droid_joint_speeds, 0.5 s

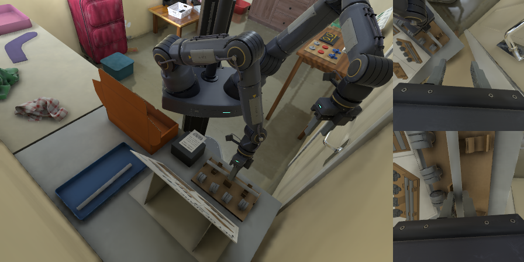R joints -49 77 -11 91 -54 35 49, 437 70 68, 34 -23 -91, -64 66 -40, 15. L joints 3 18 10 89 -23 77 13, 461 251 403, 0 0 -100, 0 100 0, 46. Torso joints 586. Base. Camera 857 -229 868, -63 16 -76, 9 99 13

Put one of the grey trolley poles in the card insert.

[0.00, 0.05, -0.01, -0.02, -0.01, -0.02, 0.02, 1.00, 0.00, 0.00, 0.00, 0.00, 0.00, 0.00, 0.00, 0.58, 0.000, 0.000, 0.000, 0.000]
